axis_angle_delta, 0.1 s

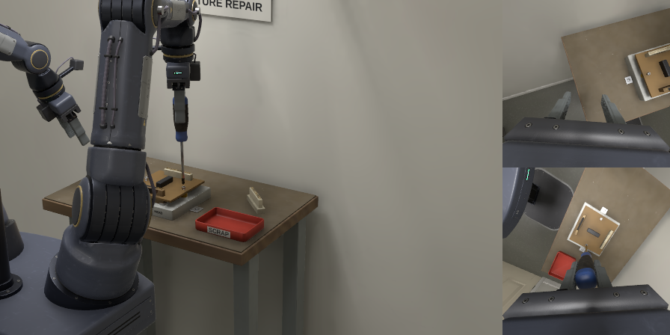R 473 -49 218, 0 0 -100, 83 56 0, 29. L 462 244 120, 40 -15 -90, -37 -93 -1, 58. Base. Camera -914 -1062 769, 80 48 -37, 52 -86 0

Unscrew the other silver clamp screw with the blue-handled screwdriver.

right position: 0.0 0.0 0.1; rotation: 0.00 0.00 -1.00 28.4; gripper: 0.0
left position: 0.0 0.0 0.0
base: 0.0 0.0 0.0
